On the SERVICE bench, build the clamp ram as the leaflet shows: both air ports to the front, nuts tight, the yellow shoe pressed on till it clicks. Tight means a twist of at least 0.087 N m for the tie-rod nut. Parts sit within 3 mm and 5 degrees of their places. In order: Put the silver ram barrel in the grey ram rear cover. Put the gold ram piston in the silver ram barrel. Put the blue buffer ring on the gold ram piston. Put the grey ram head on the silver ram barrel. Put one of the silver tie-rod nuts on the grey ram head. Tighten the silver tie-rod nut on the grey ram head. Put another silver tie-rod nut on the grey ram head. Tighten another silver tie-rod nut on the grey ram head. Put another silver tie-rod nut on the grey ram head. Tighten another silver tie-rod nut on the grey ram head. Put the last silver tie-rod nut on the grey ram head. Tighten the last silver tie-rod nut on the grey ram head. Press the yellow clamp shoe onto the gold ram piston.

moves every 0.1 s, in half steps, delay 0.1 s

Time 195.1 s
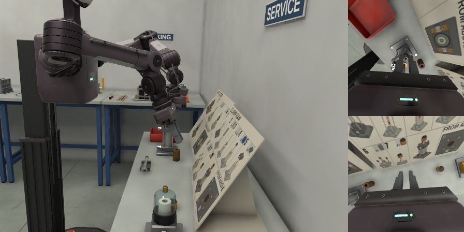C512 R508573481544589492481500402015e428492434 L503578561500600500591500459014e468485623

L497498502500388500500e502502496
L497498502500388500500e502504496
L498498501500386500500e502506496
L498500501500386500500e502506496
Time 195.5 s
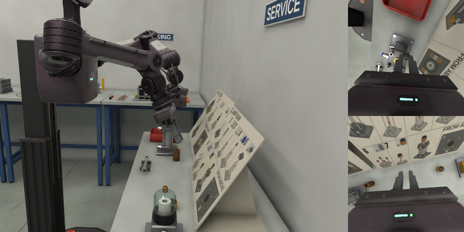C512 R508573481544589492481500402015e428492434 L503578561500600500590500544014e468485623

L498500501500386500500e501500494
L497498502500394500486e502502496
L497498502500436500500
L497498502500478500500
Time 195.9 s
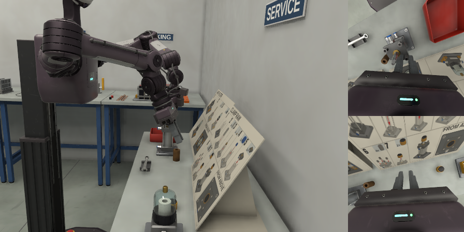C512 R508573480544589492481500402015e428492434 L503578561500600500540500592014e469485623

hold
hold
hold
L497498500499510498500
L497498500499550498500
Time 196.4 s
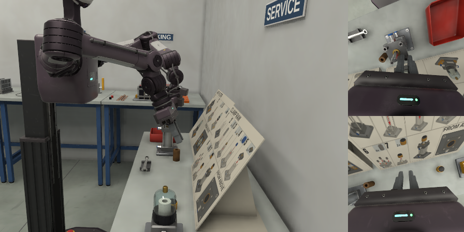C512 R509573481544589492481500402015e428492434 L503578561500600500539500592009e469485623

L497498500500592500500e495480486
L497498500500610500500
L497498500500614500500e491472482
L497498500500616500500
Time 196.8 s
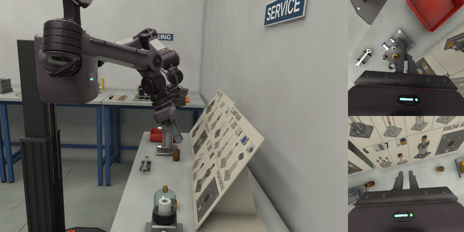C512 R508573481544589492481500402015e428492434 L503578561500600500588500547009e467480621

L497498500500614500500e491472479
L497498500500614500500
L497498500500614500500e489472476
L497498500500614500500
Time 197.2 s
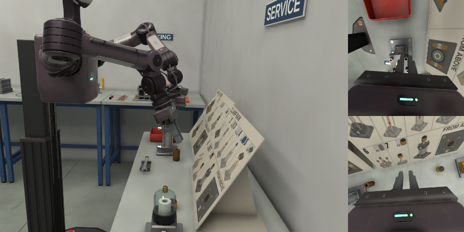C512 R508573481544589492481500402015e428492434 L503578561500600500592500462009e464473617

L497498500500614500500e493488485
L497498500501614502500e501502494
L497498500500614500500e503506498
L497498500500612500500e501500494
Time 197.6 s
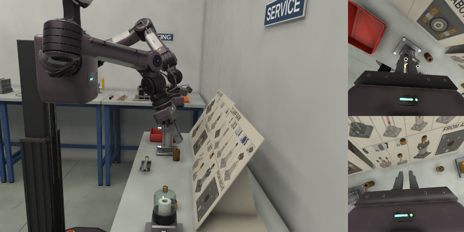C512 R509573481544589492481500402015e428492434 L503579561500600501529501404009e463471616

L497498500500612500500e501500494
L497498500500614500500e502504496
L497498500500614500500e503506498
L497498500501614502500e502504496
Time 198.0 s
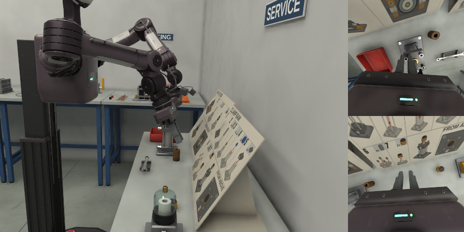C512 R508573481544589492481500402015e428492434 L503579561501600500446501416009e463471616

L497498500501612502500e502502493
L497498500500614500500e502504496
L497498500498614501500e500502497
L497498500498614501500e502502496
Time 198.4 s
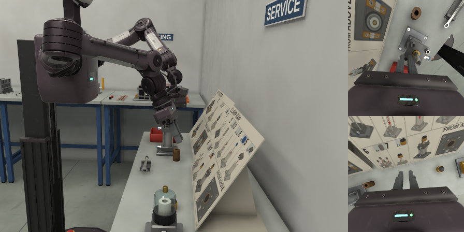C512 R508573481544589492481500402015e428492434 L503579561500600501401500488009e463471615

L497498500500606500500e504506499
L497496500500564500500
L497496500498522501500
hold
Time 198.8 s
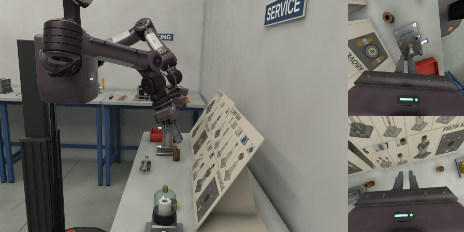C512 R509573481544589492481500402015e428492434 L503579561500600501412500547009e463471615

hold
L497496500499524498500
L497496500499542498500
L497496500500530500500
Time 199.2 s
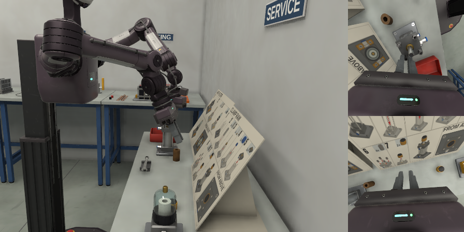C512 R509573481544589492481500402015e428492434 L503579561500600500418500558009e462470615

hold
hold
R495496486499502498500 L497496500498502501510
R493496468499504498500 L497494500498500501506
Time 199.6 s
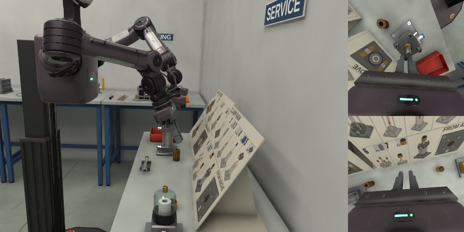C512 R508573480544589492481500402015e427492434 L503579561500600500424500565009e462469614

R492510443499510498500e470530480 L497476500
R491530422499516498540 L497456500
R486546410498520497540 L497434500
R481552406498524494540 L493436508500496497500
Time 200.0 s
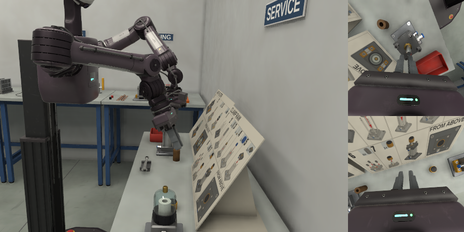C512 R507577466544589487472500404015e418500429 L503573561500600500424500565015e460465616

R484562407498526494540 L503460523499482496500
R492566413499524496540 L515474539498464491500
R494564426498520497527e482526493 L522486551495446486500
R494558442498516497500 L524492557492434483500
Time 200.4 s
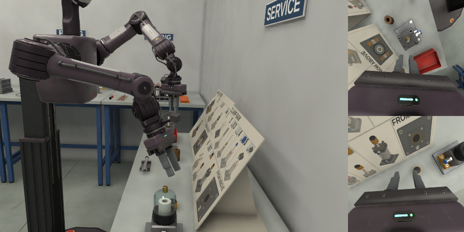C512 R504592445544587478455500411051e411506427 L505564566506600499413505548015e457463624

R492546463498510497500 L521496557489428483500
R495530481499506496500 L517498555487424483500
R495516494 L518500554485422484500
R497504500500500500500 L519502551483422485500
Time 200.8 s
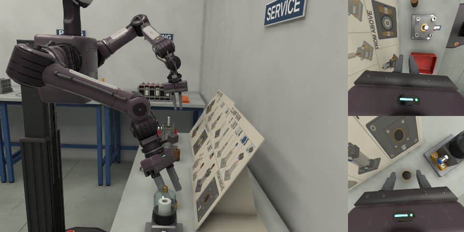C512 R503601438544586474449500414056e410508427 L510564578520598497402519493015e455467638

R498498501 L518504549479422486500
L518504549477424487500e488520544
L516506551477426487500
L516506551476426488500
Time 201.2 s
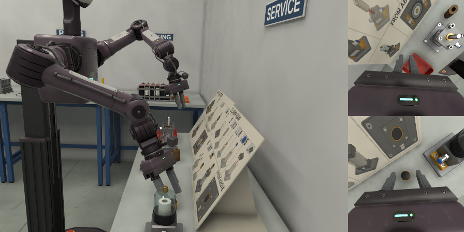C512 R503602438544586474449500414056e410508427 L515565589531595497426522436015e453471649

L517510552473428488500
L517514552473434488500e489550551
L515518549476442491500
L514520545478452491500
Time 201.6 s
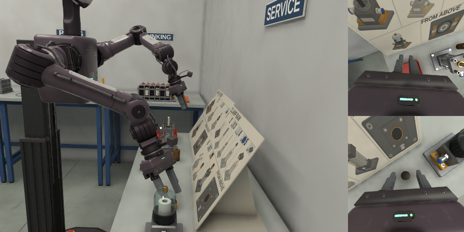C512 R503601438544586474449500414056e410508427 L519568600541591497471510405015e450481660

L510520530484468492500
L503520518491480494500
L500512510
hold
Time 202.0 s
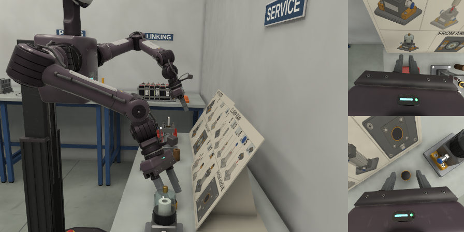C512 R503601438544586474449500414056e410508427 L522572606545589497494500400015e448485664

L498498501500500500500
hold
R498500501
R500512503
R498526504
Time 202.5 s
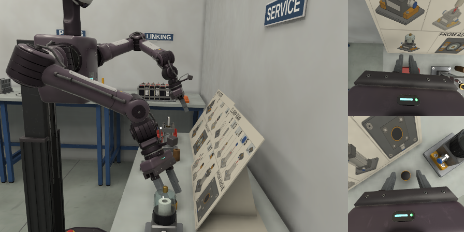C512 R503602438544586474449500414056e411508427 L522573606545589498494500400015e448485664

R500528503
R500522503
R497512502
hold
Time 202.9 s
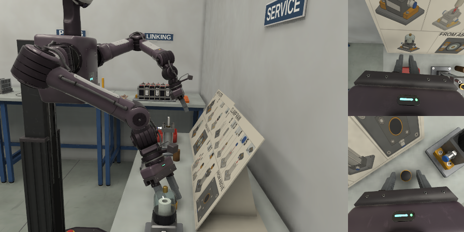C512 R504608438544586474449500414056e414509427 L522573606545589498494500400015e448485664

hold
R497498502500500500460
R498498501500500500460
R498498501500500500460
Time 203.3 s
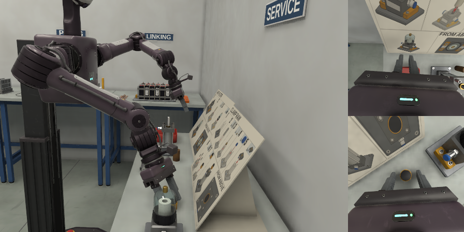C512 R503608438544586474449500414056e414509427 L522572606545589498494500400015e448485664

R498498501499500498460
R498498501499500498462
hold
hold
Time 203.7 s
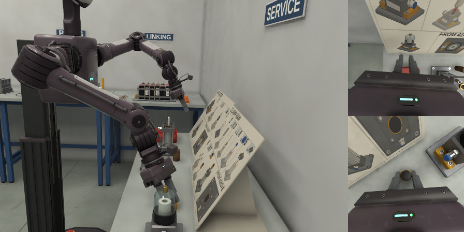C512 R504608438544586474449500414030e413509427 L522573606545589498494500400015e448485664

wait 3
R497478510500498500500
R495458524500494500500
R496446554500490500500
R496440584500484500500
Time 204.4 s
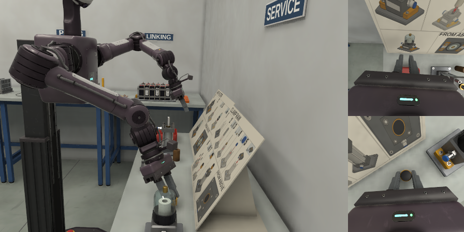C512 R503603441545586475452500413030e411508427 L522573606545589498494500400015e448485664

R495440602500480500500
R493442613500474500500
R493446616500470500500
R493450616500468500500
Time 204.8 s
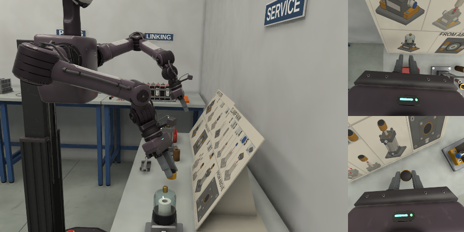C512 R503590464549586484468500405030e416506428 L522573606545589498494500400015e448485664

R491452617500466500500
R491452617500466500500
R493454619500466500500e567472532
R493456619500464500500e569470538
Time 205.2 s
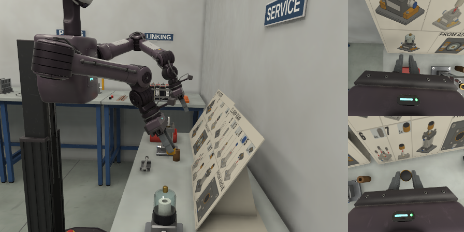C512 R502579490552586497493500400030e428501433 L522573606545589498494500400015e448485664

R491458617500464500500e563468540
R490460618501464502500
R491460620501466502500
R491462620500468500500
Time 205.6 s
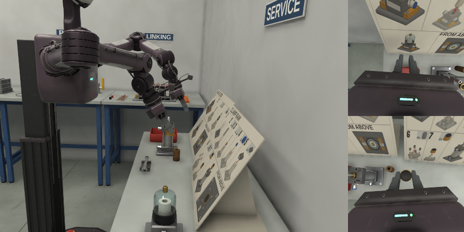C512 R501571517550586510521500402030e443495443 L522573606545589498494500400015e448485664

R489464621502470499500
R488468620502472499500e557472575
R488476610500478500500
R490484596500484500500
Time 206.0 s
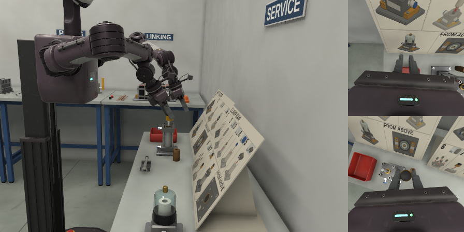C512 R499563543547586521542500409030e457488460 L522573606545589498494500400015e448485664

R492500569502490499500
R495510539502494499500
R497508515
hold
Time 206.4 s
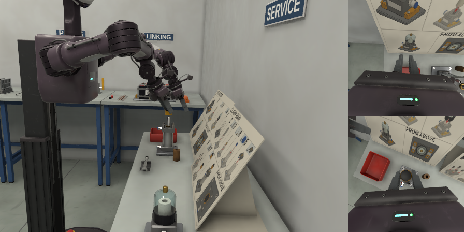C512 R499564557545586524548500412030e462489468 L522573607545589497494500400015e448485664

hold
hold
hold
hold
hold
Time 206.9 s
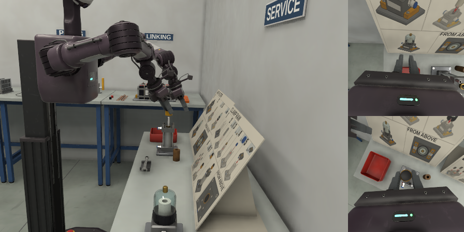C512 R499564557545586525548500412030e462489468 L522573606545589497494500400015e448485664

R498498497
hold
R498498497
hold
hold
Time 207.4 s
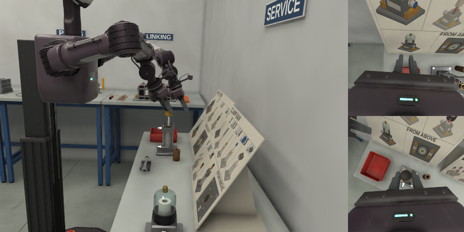C512 R499564557545586525548500412030e461489468 L522573606545589497494500400015e448485664

R498508497
R498516497
R496516498
R496514498
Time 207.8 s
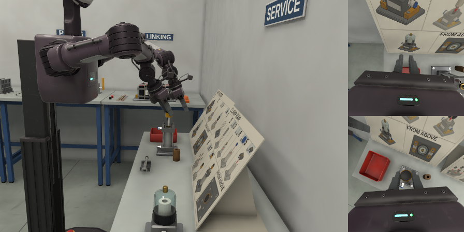C512 R499567557545586525548500412030e462490468 L522573606545589497494500400015e448485664

hold
R499502498
hold
hold
R496506498
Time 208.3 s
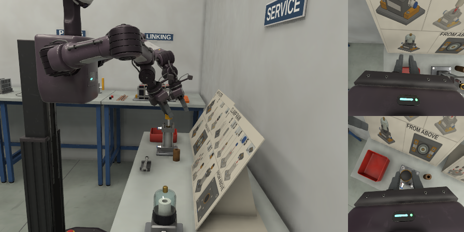C512 R499568557545586525548500412030e462491468 L522573606545589497494500400015e448485664

R496514498
R499518498
R498520497
R498522497
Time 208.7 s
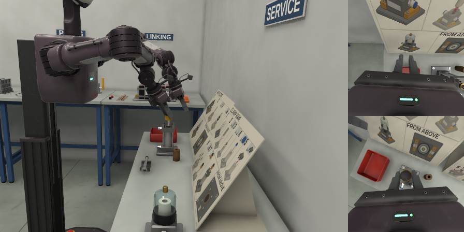C512 R498570557546585525548500412030e462492468 L522572606545589497494500400015e448485664

hold
hold
R498508497498498504500
R498494497
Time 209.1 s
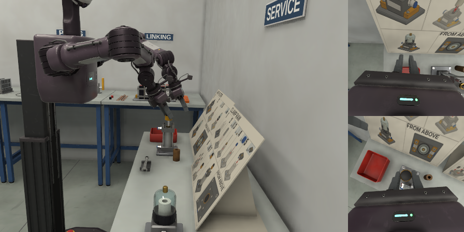C512 R498570557546585526548500412030e462492467 L522573606545589497494500400015e448485664

R498478497
R499460498e494474502
R496456498
R496464498
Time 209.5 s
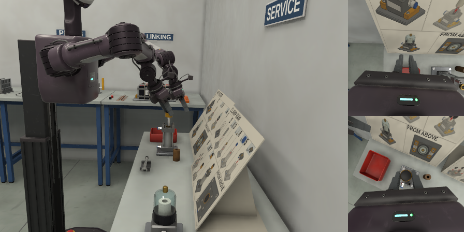C512 R499564557545586525548500413030e461488467 L522573606545589497494500400015e448485664

R496476498
R499484498
hold
R497492500
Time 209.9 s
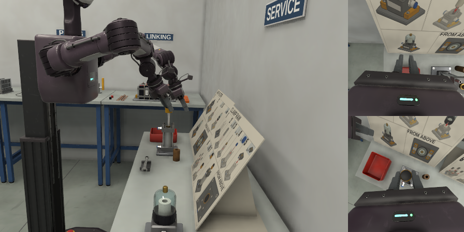C512 R499561557544586525548500413030e460487467 L522573606545589497494500400015e448485664

R496492498
hold
R496496498
R496514498
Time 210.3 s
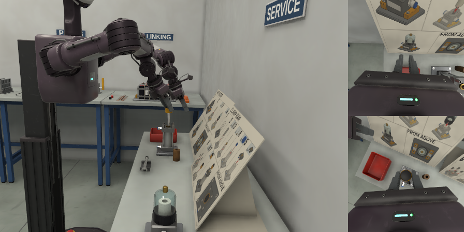C512 R499561557545586525548500412030e460487467 L522573606545589497494500400015e448485664

R496534498
R498542497
R499534498
R496518498
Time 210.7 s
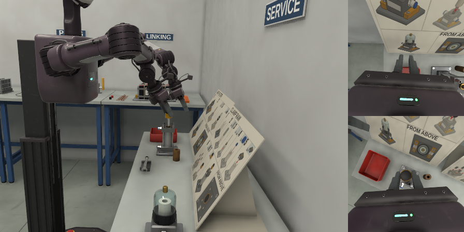C512 R499569557545586525548500413030e462491468 L522573606545589497494500400015e448485664

R496504498
hold
hold
R499500498500500500520
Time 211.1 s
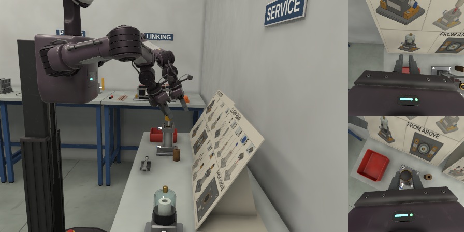C512 R499570557545586525548500413030e462492468 L522573606545589497494500400015e448485664

hold
hold
hold
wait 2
R496496498
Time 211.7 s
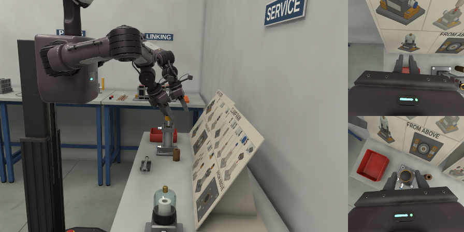C512 R499570556545586525548500412050e462492468 L522573606545589497494500400015e448485664

R496478498
R494460499
R481456495
R464460489
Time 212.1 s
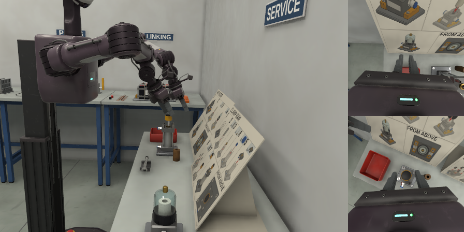C512 R497563556545586525548500412050e461489467 L522573606545589497494500400015e448485664

R437464483500500503500e484472489
R413470478
R409476476e481470492
R419482479498500501500e479456499
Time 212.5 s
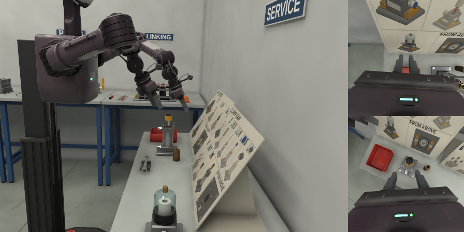C512 R481556552544586525548500412050e457482464 L522573606545589497494500400015e448485664

R438490485e483462501
R457494490
R478498494
hold
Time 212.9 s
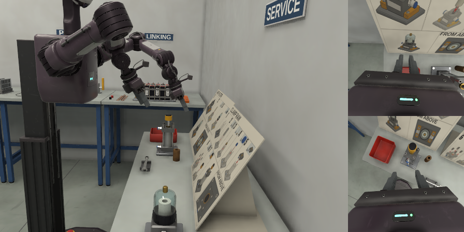C512 R471555550544586524548500412050e454476464 L522573606545589497494500400015e448485664

R496500498
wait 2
R497498500
hold
R497498502
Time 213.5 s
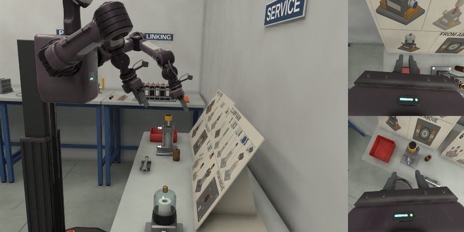C512 R471555550544587524548500412050e454476464 L522573606545589497494500400015e448485664

R496498501
hold
hold
hold
